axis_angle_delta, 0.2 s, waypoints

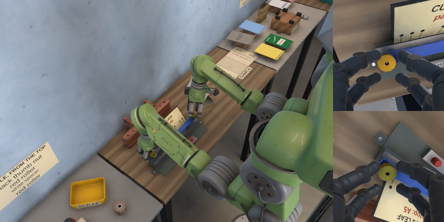R 532 -129 91, 6 12 -99, -62 78 6, 21, tips 18 -19 147, 18 18 147, -18 19 147, -18 -19 147. L 530 141 91, 6 -12 -99, -22 -97 10, 21, tips 18 19 147, 18 -18 147, -18 -19 146, -18 18 146. Base. Camera 20 602 1078, 46 -50 -74, -77 -64 -5

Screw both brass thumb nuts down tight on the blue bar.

right position: 0.0 0.0 -0.2; rotation: -0.20 0.00 0.98 26.1; gripper: 2.1; thumb: 0.0 -0.1 0.0; index: 0.0 0.0 0.0; middle: 0.0 0.1 0.0; ring: 0.0 0.0 0.0
left position: 0.0 -0.1 -0.2; rotation: 0.39 0.28 0.88 10.2; gripper: 2.1; thumb: 0.0 0.0 0.0; index: 0.0 -0.1 0.0; middle: 0.0 -0.1 0.0; ring: 0.0 0.0 0.0
base: 0.0 0.0 0.0
